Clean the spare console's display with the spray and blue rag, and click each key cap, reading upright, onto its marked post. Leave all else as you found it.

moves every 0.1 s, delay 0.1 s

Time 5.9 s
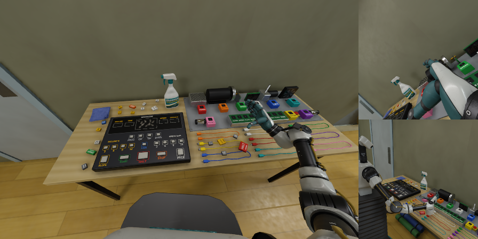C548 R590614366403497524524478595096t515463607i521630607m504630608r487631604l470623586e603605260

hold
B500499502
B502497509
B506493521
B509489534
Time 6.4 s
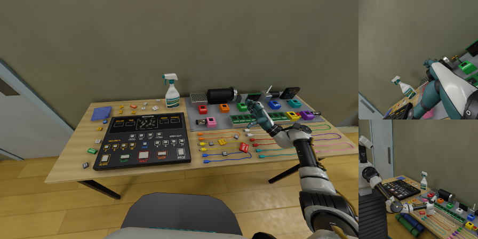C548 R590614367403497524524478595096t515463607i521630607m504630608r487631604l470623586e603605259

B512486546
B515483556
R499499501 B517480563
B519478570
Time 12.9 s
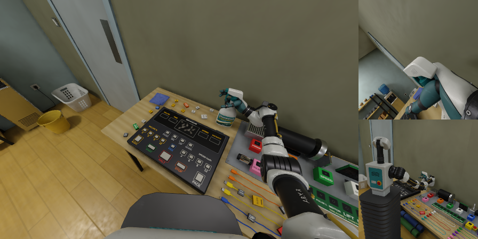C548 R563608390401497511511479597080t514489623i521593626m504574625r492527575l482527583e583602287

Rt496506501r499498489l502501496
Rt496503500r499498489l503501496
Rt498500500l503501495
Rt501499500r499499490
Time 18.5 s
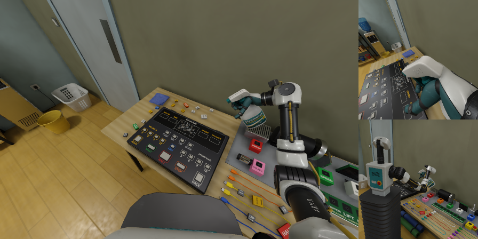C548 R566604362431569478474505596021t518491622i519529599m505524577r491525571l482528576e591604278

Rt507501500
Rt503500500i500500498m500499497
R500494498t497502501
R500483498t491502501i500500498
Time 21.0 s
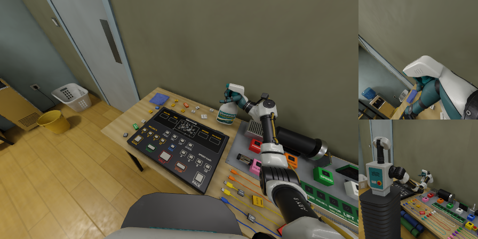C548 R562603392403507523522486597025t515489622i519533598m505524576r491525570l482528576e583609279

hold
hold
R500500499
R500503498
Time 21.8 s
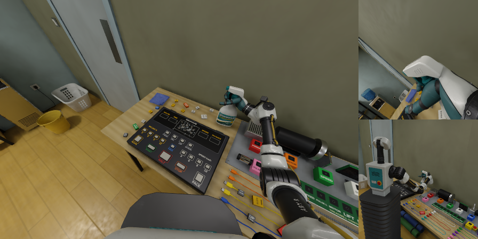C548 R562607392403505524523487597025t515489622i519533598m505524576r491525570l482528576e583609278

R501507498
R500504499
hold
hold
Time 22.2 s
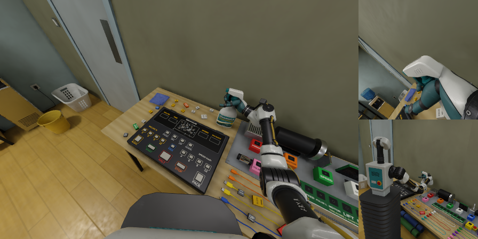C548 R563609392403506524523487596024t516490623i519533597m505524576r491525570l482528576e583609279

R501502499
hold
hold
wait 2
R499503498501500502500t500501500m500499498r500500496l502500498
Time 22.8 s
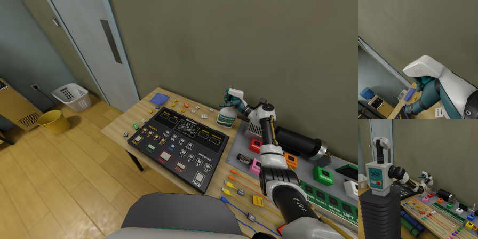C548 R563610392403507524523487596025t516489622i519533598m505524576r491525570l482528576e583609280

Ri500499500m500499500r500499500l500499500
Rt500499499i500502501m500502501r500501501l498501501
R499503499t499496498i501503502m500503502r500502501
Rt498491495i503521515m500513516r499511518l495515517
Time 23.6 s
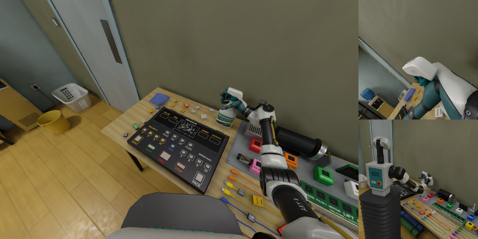C548 R563611392403505524523487596096t513466608i523605623m505601621r488588620l470587609e583609279

R500496497504500502500t503499500i499512490m499512492r500524490l500522482
R501496497504500503500m500498501r500512493l501507492
R501497497505500503500r499508495l501506493
R501497497505500503500l499505494
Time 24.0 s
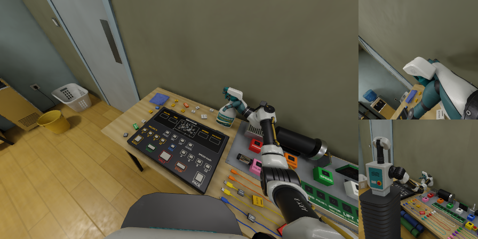C548 R564610391403501524523483596096t515464606i521629607m504630608r488627607l470620589e583609279

R502497496505500503500i500501500m500501500r500502499l499504496
R506498493
R512500489r500501500
R518502483l500501499
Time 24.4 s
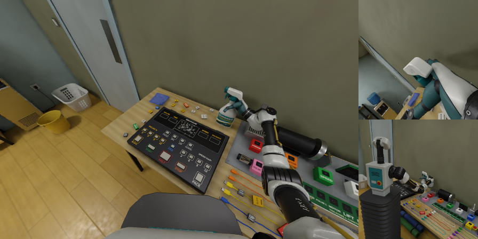C548 R566609389403497524524479595096t515463606i521630607m504630608r488630605l469624584e585608278

R522504477
R523504472
R522504471
R519502476
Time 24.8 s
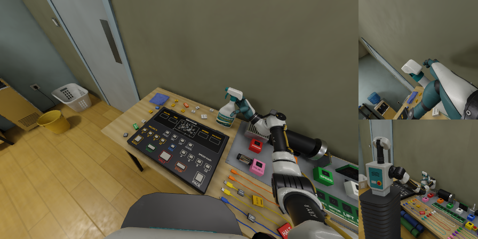C548 R574611382403497524524479595096t515463606i521630607m504631608r488631604l469625583e591609272

R514500483
R507499491
hold
hold
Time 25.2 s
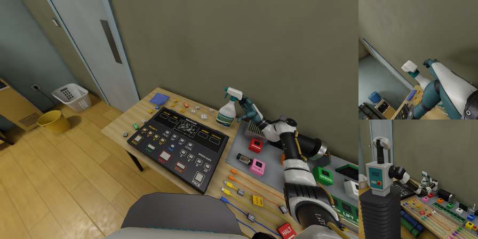C548 R580612375403497524524479595096t515463606i521630607m504631608r487631604l469625583e596608266

hold
hold
R507489492499500500500t500508507i500488510m500488510r500488510l503490511
R515478484497500501500t500512510
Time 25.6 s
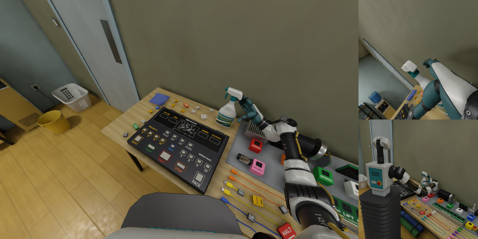C548 R581612374403497524524479595096t515465608i521627610m504628611r487628607l470623586e597608265

R521466474495499502500i500486510m500487510r500487510l502489510
R520458469493498502500t500508506i500486509m500487508r500487508l501488509
R511453465490495503500t500505503i500487507m500487507r500487507l500489508
R499454463487493503500t500504502i500486505m500487504r500487504l500490507
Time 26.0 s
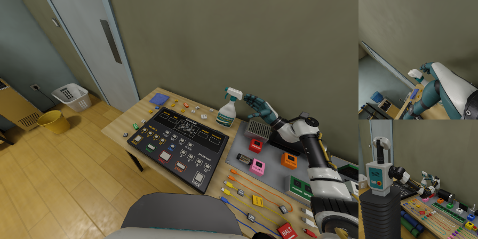C548 R588599365403497523523487597096t515477617i521612622m504612622r488613619l472609599e607602255

R484458463485491503500t500504502i500487503m500487502r500488502l500491505
R473464463483490504500t500507503i500491501m500488500r500488501l500493504
R463472464481489504500t500508504i500494500m500495500r500494500
R459480466480489504500t500510504i500496500m500496500r500495500
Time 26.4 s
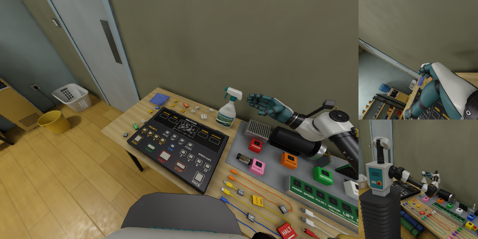C548 R582584350401495512511510599096t515484621i521596625m504596625r488596622l472598606e621584242

R463487472483490503500t500510503r500498500l501497501
R471493479487493502500t500509502
R484496489492496501500t500508501
R493498496t500506500
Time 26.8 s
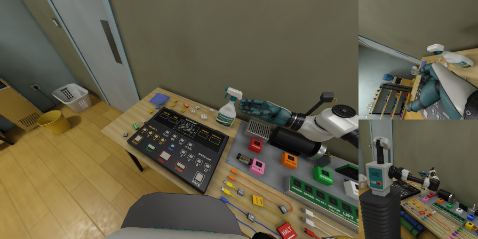C548 R569580339400493502499531595083t515495624i521593625m504594625r488594622l473595607e627566237

Rt500502500i500498500m500499500
Rt500508501i500495501m500497500
Rt500501500i500501500m499500500
Ri500502500m500501500
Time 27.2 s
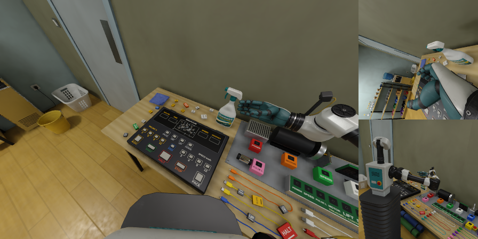C548 R568580339400492501498533594074t516502625i521590626m504592625r488594622l473595607e628564236

Rm500501500
R499499502
hold
hold
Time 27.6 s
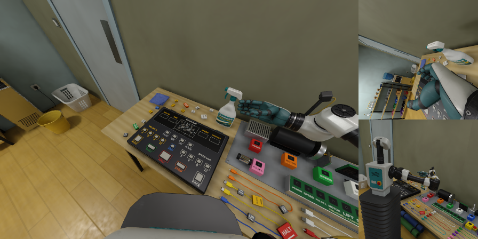C548 R568580339400493501498533594077t515501625i521593626m504593625r488594622l473595607e628565237

hold
hold
B501503500
B503509499
B505515498
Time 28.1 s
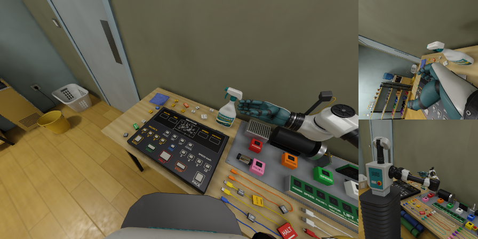C548 R568580339400492501498533595077t515501624i521593626m504593625r488594622l473595607e626566237

B506521497
B508527496
B510533495
B512538495
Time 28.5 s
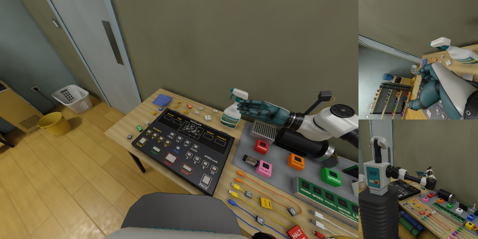C548 R567580339400493501498533594077t515501624i521593626m504593625r488594622l473595607e627566237

B514544494
B515548493
B516551493
B517556492
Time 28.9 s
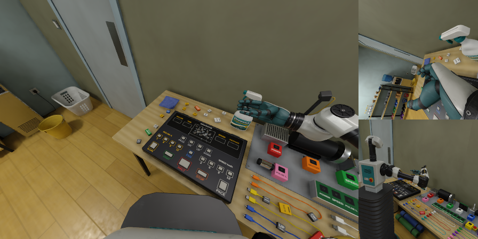C548 R567580339400493501498533594077t515501624i521593626m504593625r488594622l473595607e630566236

B519559491
B520562491
B520564491
B521568491
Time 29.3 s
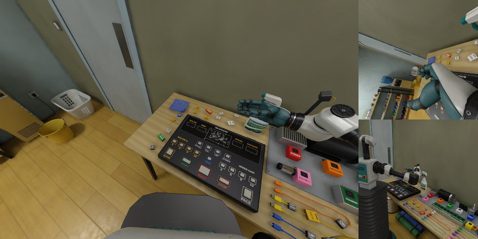C548 R568580339400493501498533594077t515501624i521593626m504593625r488594622l473595607e627566237

B522569490
B522569490
B522569490
B522569491
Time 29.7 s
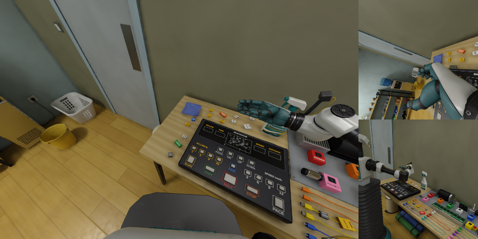C548 R568580339400493501498533594077t515501624i521593626m504593625r488594622l473595607e627566237

B521568491
B521567491
B520564491
B520563491
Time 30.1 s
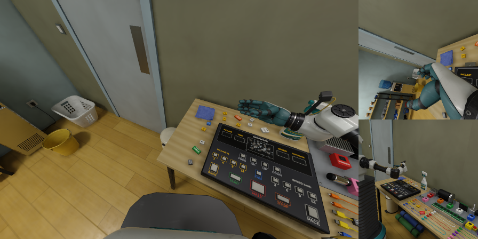C548 R568580339400493501498533594077t515501624i521593626m504593625r488594622l473595607e628566237

B519560491
B518557492
B516553492
B515548493
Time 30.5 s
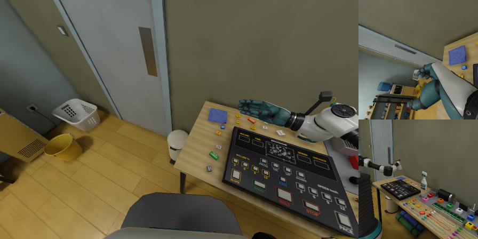C548 R568580339400493501498533594077t515501624i521593626m504593625r488594622l473595607e628566236

B514543494
B512538495
B510533495
B508527496
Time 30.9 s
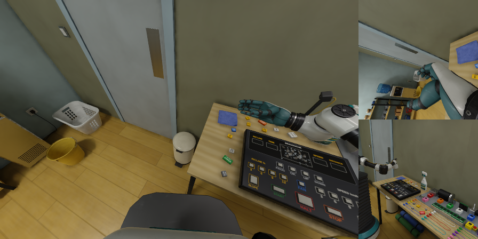C548 R569580339400493501498533594077t515501624i521593626m504593625r488594622l473595607e630566236

B507521497
B505516498
B503510499
hold
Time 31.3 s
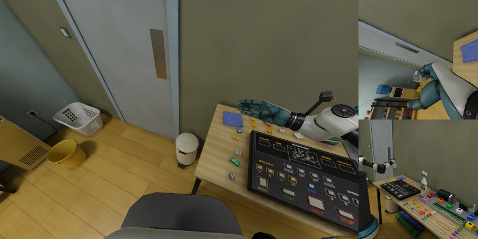C548 R569580339400493501498533594077t515501624i521593626m504593625r488594622l473595607e629566236

hold
hold
hold
hold
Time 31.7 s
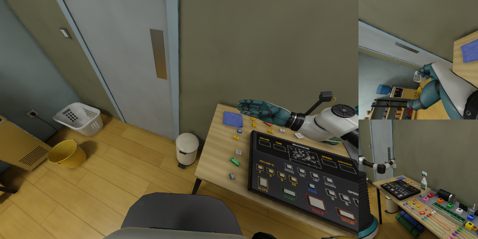C548 R568580339400492501498533594077t515501624i521593626m504593625r488594622l473595607e627566237

hold
hold
hold
hold
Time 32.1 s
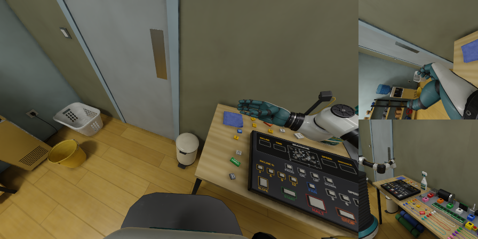C548 R568580339400493501498533594077t515501624i521593626m504593625r488594622l473595607e628566237

R509504508505502495500
R520509517510504489500
R531516526514506483500
R538521531516508479500
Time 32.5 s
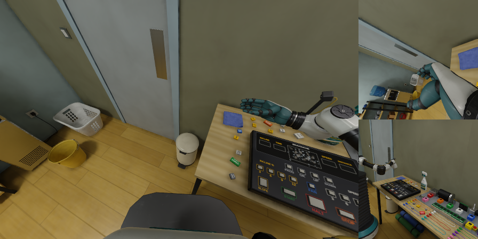C548 R575584345400505505506521597077t515501624i521593626m504593625r488594622l473595607e626573238

R540526534515509477500
R539529535512510477500
R538532535509511476500
R535534534507511476500
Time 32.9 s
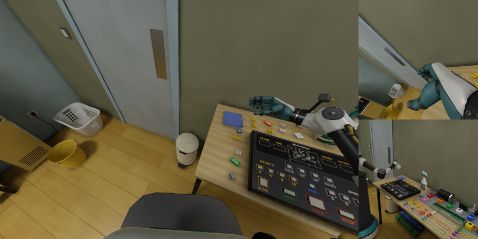C548 R590595358406530519520502598077t515501624i521593626m504593625r488594622l473595607e621585243

R532537534504510476500
R528540534501510476500
R523543534498509475500
R517545534495509473500
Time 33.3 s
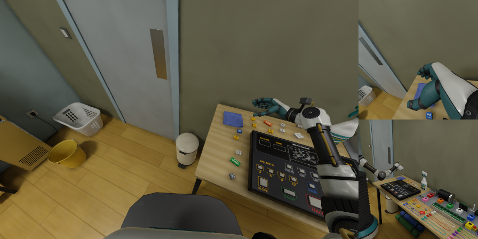C548 R605614373427560532532488594077t515501624i521593626m504593625r488594622l473595607e607601259

R509546535492507471500
R499545534488506470500
R486539532485503469500
R475531529483500468500
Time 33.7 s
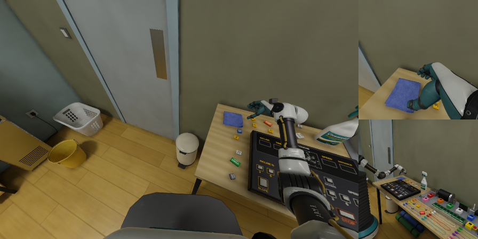C548 R608631385454584528535488593077t515501624i521593626m504593625r488594622l473595607e593606273

R464521526481497467500
R457515523481495467500
R465516515486495475500
R481523507493497486500
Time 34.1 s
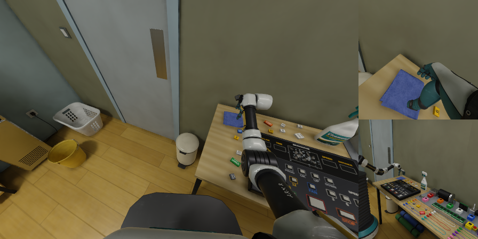C548 R596641394493600504528499596077t515501624i521593626m504593625r488594622l473595607e569603293

R496522500
R500514498
hold
R498500499
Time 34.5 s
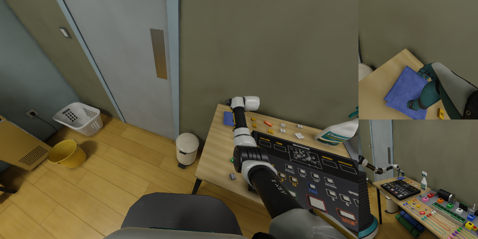C548 R595649395500600500526500597077t515501624i521593626m504593625r488594622l473595607e562602296

hold
hold
hold
hold
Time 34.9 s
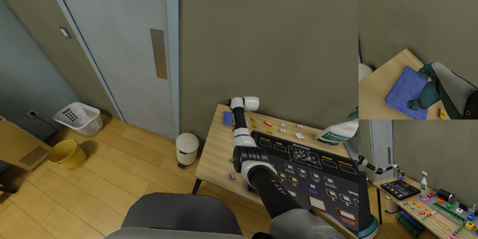C548 R594649395500600500526500597077t515501624i521593626m504593625r488594622l473595607e563602296

hold
hold
hold
R499497498
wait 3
R498506500
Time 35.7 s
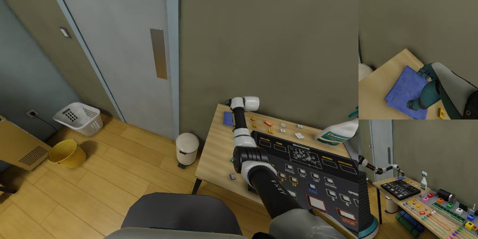C548 R595649395500600500526500596077t515501624i521593626m504593625r488594622l473595607e563602296

R497513501
R497515501
R498511500
R499506499
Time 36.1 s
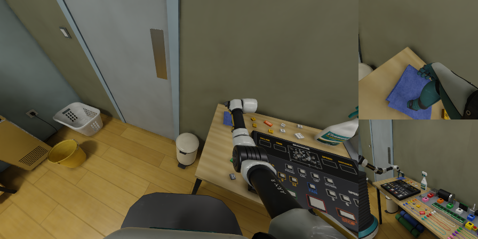C548 R594654396500600500526500597077t515501624i521593626m504593625r488594622l473595607e562601297

R499503498
R499502498
hold
Rt499500500
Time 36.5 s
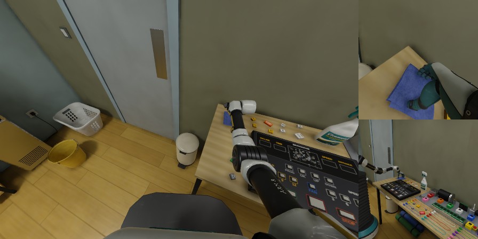C548 R594655396500600501526499596077t515501624i521593626m504593625r488594622l473595607e562601297

hold
Rm500501500
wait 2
Rt500505500i500496500m500495500r500495500l500488502
hold
R499502498i500496500m500495500r500495500l500490501
Rt500505500i500495500m500495500r500495500l500493501
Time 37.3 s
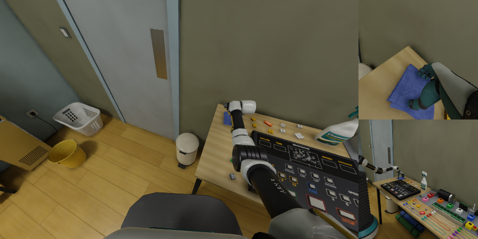C548 R594656396500600501526499596071t515504624i521590625m504589625r488589622l473583609e562601297

Rm500495500r500495500l500493500
Rt500505500i500495500m500495500r500495500l500494500
Rt500505500i500495500m500495500r500495500l500495500
Rt500505500i500495500m500495500r500495500l500494500
